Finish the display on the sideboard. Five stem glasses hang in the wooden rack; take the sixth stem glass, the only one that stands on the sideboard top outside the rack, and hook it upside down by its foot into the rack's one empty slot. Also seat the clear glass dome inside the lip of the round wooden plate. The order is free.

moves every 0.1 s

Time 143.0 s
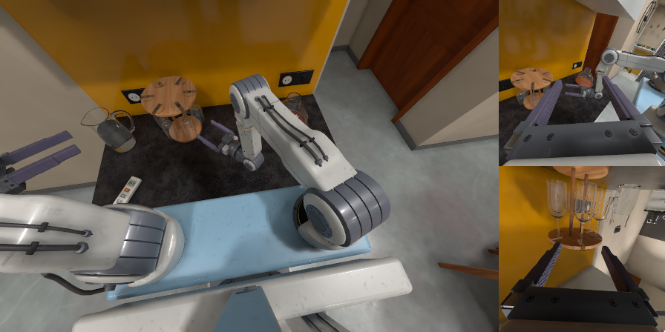C563 R451657374419497558442501419080e500586343 L408580306568516571572468438080e406510258

hold
hold
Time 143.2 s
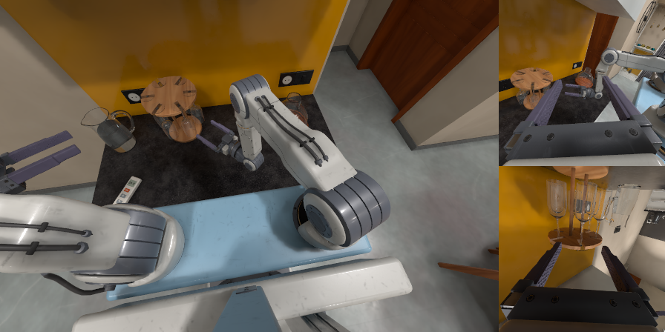C563 R451657374419497558442501419080e500586343 L408580306568516571572468438080e406510258

hold
hold
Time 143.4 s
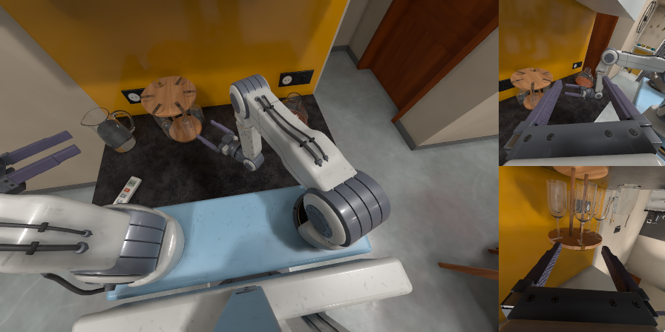C563 R451657374419497558442501419080e500586343 L408580306568516571572468438080e406510258

done
